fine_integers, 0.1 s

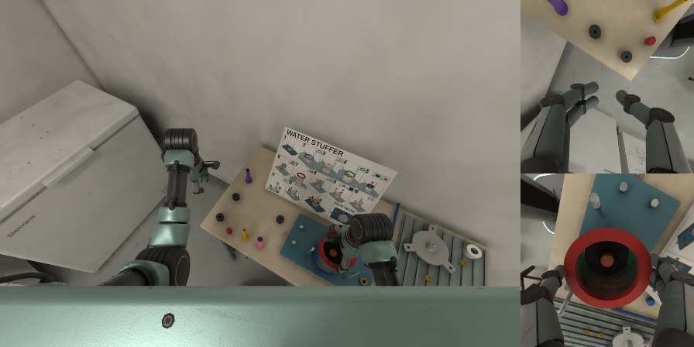R 285 -251 931, 1 4 -100, 100 -8 1, 116, tips 0 -68 146, 12 65 147, -12 67 147. L 498 210 992, 0 0 -100, -100 1 0, 24, tips 0 21 145, 12 -20 146, -12 -20 147. Base. Head 0 57. Camera 121 0 1654, 54 0 -84, 0 -100 0
28450,-25148,93084,-22968,-21110,-610,11619,0,-6750,14554,1152,6486,14698,-1151,6671,14693,49770,21035,99197,22128,-22277,41,2407,0,2100,14550,1152,-2035,14629,-1152,-1998,14693,0,0,0,7,10010

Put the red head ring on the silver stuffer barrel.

28347,-25172,93550,-22923,-21064,-501,10165,0,-5551,14792,1152,5565,14886,-1151,5587,14968,49815,21015,99199,22128,-22276,23,2430,0,2047,14547,1152,-2024,14634,-1151,-1987,14698,1,-6,1,2,10010
